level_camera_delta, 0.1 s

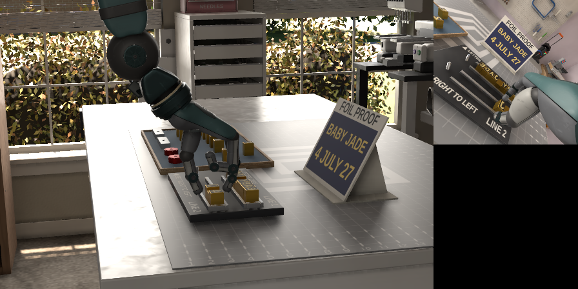R -12 303 1077, 0 100 0, 98 0 18, 17, tips 15 24 124, 16 70 125, 6 44 70. Base. Camera 348, 0 22 98, 100 2 0

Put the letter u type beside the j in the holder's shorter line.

R506479502500499500500t500499500i500500500m500500502 B500500500
